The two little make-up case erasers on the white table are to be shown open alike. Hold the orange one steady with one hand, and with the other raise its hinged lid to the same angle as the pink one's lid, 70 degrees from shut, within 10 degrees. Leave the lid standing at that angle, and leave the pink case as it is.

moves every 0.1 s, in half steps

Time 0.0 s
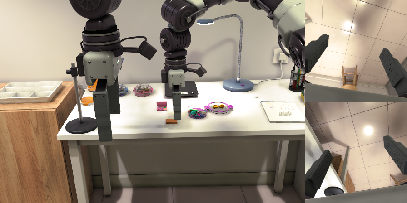C522 R518610487500600500497500400104e572512497 L481571389500600500497500400104e529483341

R502498499500500500479 L503498497500500500460
R503504503503496503500 L511506505505496497460
R506516510508488508500 L522520519511488491460
R509532521515480514500 L538538535520478481462
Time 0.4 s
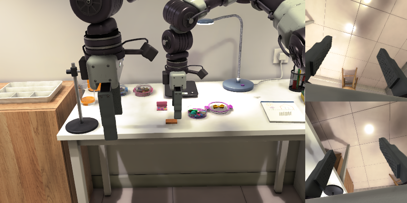C522 R519612488497600503502503400083e574513498 L483573391504600504502504400086e527484339

R512546532519472520500 L550554551528472475500
R510552546523464523500 L561564565536464468500
R509554557525458522500e561562521 L567570573541460466500
R506550566527452516500e542524507 L568570577542458462500
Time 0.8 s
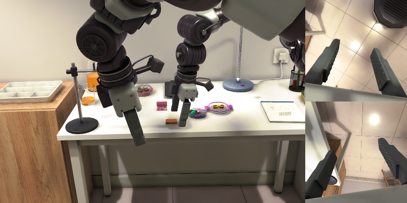C522 R520622497481597514524519405083e584525503 L494585404520593530528524407061e514496329

R507544579525450507500e525496501 L567570579544458462500
R504536588521450498500 L563566580544456462500
R500530596519450491500 L564564582544456462500
R498526595517450484500 L559562585542456462500
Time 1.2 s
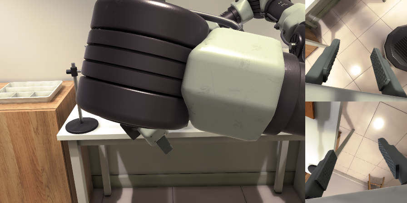C522 R520630514477595520554529421083e587525503 L505598420528575560559536428061e502521318

R498524595516452480500 L557560585542458462500
R497520586514456479500 L549554578539460465500
R499514577514466481500 L540544565535466472500
R504512561509472482500 L532534557529472477500
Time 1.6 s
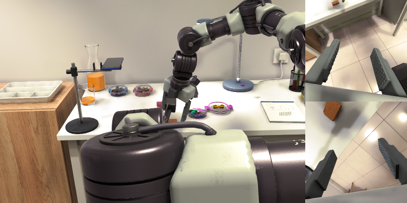C522 R518634530483596523576527441083e585538505 L513608434524552582582535454061e499549314

R509514557508472479500 L532534557529472477500e519622514
R500520560509462475500e389430480 L535538570533468472500e535640524
R489526570512454472500 L533540584538462467500e558658539
R494546573513450468500 L531548596541458464500e582676556
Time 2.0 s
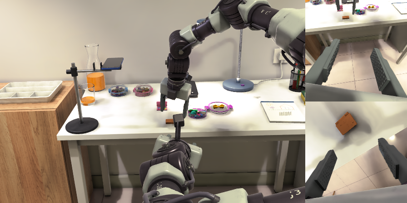C522 R518639543494596526592516463083e569532502 L519616449512529595595525480061e505575318

R495544571514454473500 L522538600541456464500e599660569
R499544562513456477500 L515526596538460467500
R501542548512462480500 L508514583535466472500
R501532534508470486500 L499504564526474480500
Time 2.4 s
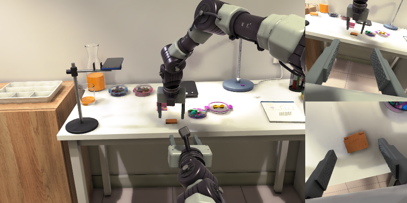C522 R517648554500594533600503492083e550537494 L521621466492505600600505508061e522603331

R498522520505482491500 L494496542518482486500e567522556
R501512511 L496492522508490494500e550486537
R503504505502498494500 Le542470520
L503498497500498500500e537472508
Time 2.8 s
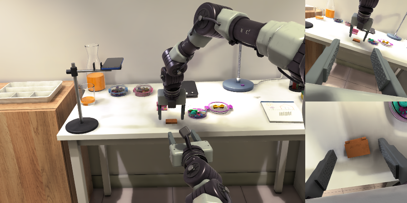C522 R517650556498594535600503498083e549539494 L520621471486500599599500514061e526609337

R500504500500502494500 Le535472508
R499504502 Le535472508
Le536472506
Le536472506
Le516498500
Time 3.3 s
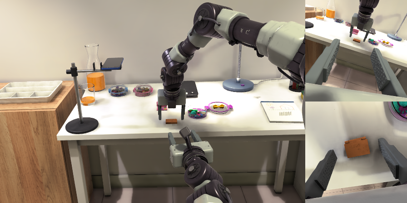C522 R517650556498594535600503498083e549540494 L520621471485500599599500515061e526609338

Le516500500
R503496497500500500500 L502498499
hold
hold
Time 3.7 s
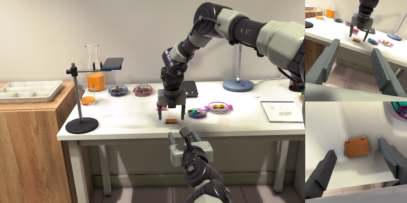C522 R517650556498594535600503498083e550539494 L520621471485500599599500515061e527610337

hold
L501498496
hold
hold
R504494495
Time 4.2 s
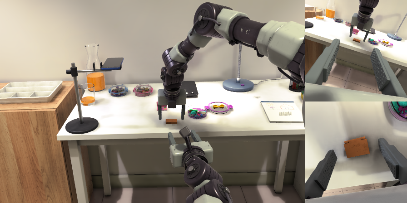C522 R517650556498594535600503498083e550539494 L520621471485500599599500515061e527610337

hold
hold
hold
hold
R502494499 L502500499
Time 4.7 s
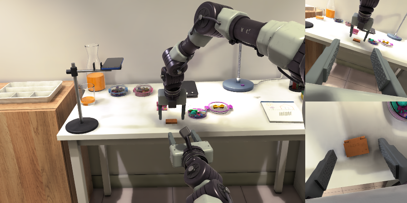C522 R517650556498594535600503498083e550539494 L520621471485500599599500515061e527610337

Re500508500 L502506499e498504508
Re504510501 L502516499e496512507
Re504512499 L501524498e496522505
Re504512499 L501528498e501530504
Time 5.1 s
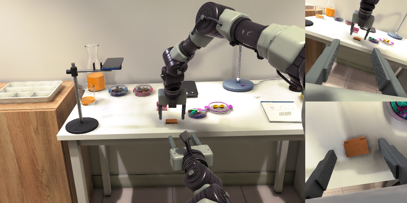C522 R518649556498594535600503498083e551540494 L520625471485500599599500515061e526612338

Re505514497 L503534497e501536504
Re507516498 L503540497e501542504
Re505518495 L501542498e501544504
Re505518495 L501542498e501546504
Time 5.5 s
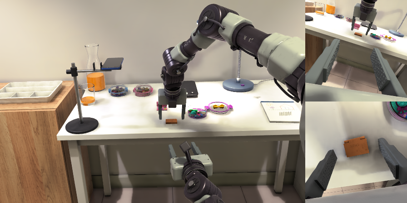C522 R517649556498594534600503498083e553541494 L520633471485500599599500515061e526620338

Re505520495 L502542499e501546504
Re505520495 L503542497e501544504
Re504520495 L502540499e501542504
Re502518494 L501536498e501538504
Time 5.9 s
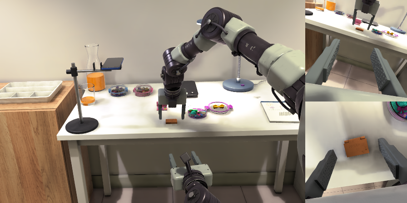C522 R518649556498594535600503498083e555544493 L520641471485500599599500515061e526629337

R503498497e502518494 L501530498e501532504
Re499516496 L501522498e501524504
L502516499e501516504
Le501510504
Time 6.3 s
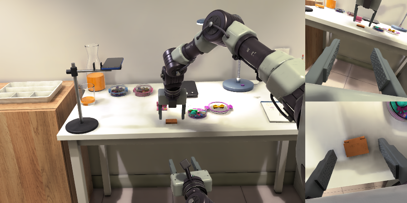C522 R518649556498594535600503498083e556546492 L520646471485500599599500515061e526634338

hold
hold
hold
R501500498 L501500496
R501504498
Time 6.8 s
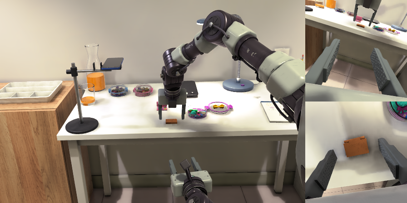C522 R517650556498594535600503498083e556546492 L520646471485500599599500515061e526634338

R501508498501500498500
R501510498
R501510498501500498500
R501510498
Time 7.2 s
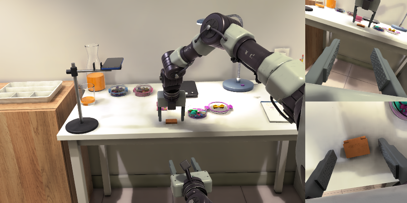C522 R517652556500594535600501498083e554548492 L520646471485500599599500515061e526634337

R501510496499502498500
R501510496
R501510498
R501508498
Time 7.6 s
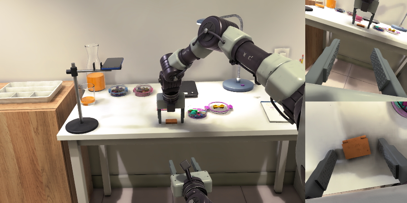C522 R517654556501594534600500497083e553550492 L520646470485500599599500515061e526634337

R502496499
hold
hold
R503498497
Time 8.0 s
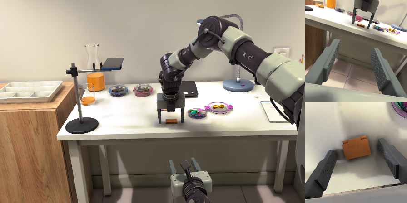C522 R517654556501594534600500497083e553550492 L520646471485500599599500515061e526634337

hold
hold
R501498498500500500460
hold
hold
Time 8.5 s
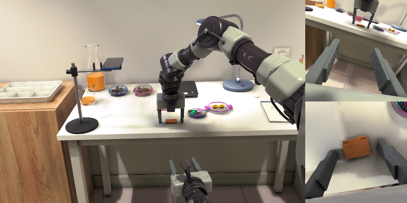C522 R517654556501594534600500497077e552550492 L520646471485500599599500515061e526634337

R503496497
hold
hold
hold
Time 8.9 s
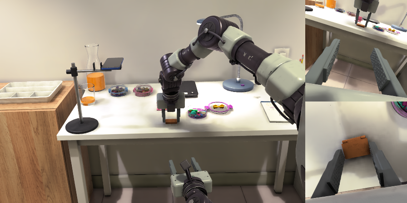C522 R517654556501594534600500497048e553550492 L520646471485500599599500515061e526634337

hold
hold
R502496499502500501493
R502496499500500500504
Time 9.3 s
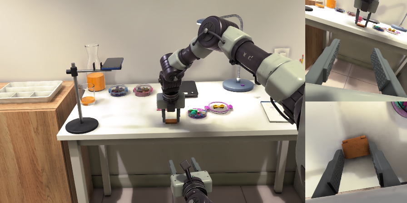C522 R517654556501594534600500497048e553550492 L520646471485500599599500515061e526634337

hold
hold
hold
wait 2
R502484492502498501500
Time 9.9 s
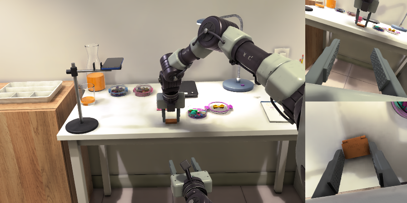C522 R517654556501594534600500497047e553550492 L520646471485500599599500515061e526634337

R501470482
R501456459500496500500
R502454434500496500500
R504460410500494500500
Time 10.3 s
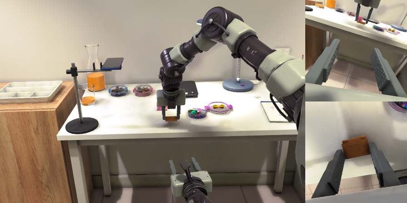C522 R517647549500594534600500499047e556542491 L520646471485500599599500515061e526634337

R503466393500494500500
R506474383498494499500
R504480383498494499500
R504488381498494499500e497462474
